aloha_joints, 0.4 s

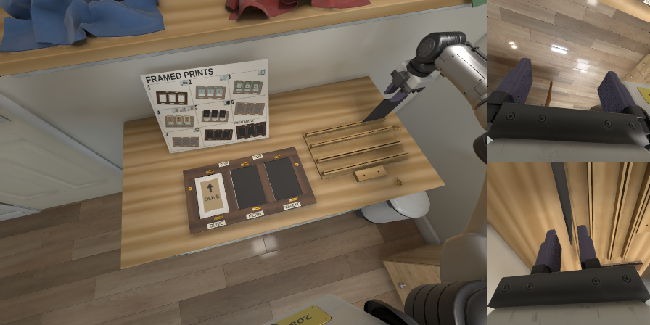R joints 78 69 -85 52 90 -82 -101, 501 -696 1005, 0 0 -100, -99 11 0, 26. L joints 35 131 -11 139 134 -84 29, 220 380 1282, 0 0 -100, 0 -100 0, 94. Torso joints 475. Base. Head -20 66. Camera 216 -20 1521, 38 -14 -91, -34 -94 0
[0.617, 2.292, -0.191, 2.428, 2.344, -1.460, 0.511, 1.00, 1.354, 1.198, -1.477, 0.907, 1.571, -1.440, -1.756, 0.28, 0.475, 0.000, 0.000, 0.000, -0.348, 1.151]

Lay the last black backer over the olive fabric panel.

[0.617, 2.292, -0.191, 2.428, 2.344, -1.459, 0.511, 1.00, 1.291, 1.177, -1.470, 0.873, 1.593, -1.380, -1.766, 0.00, 0.476, 0.000, 0.000, 0.000, -0.348, 1.151]
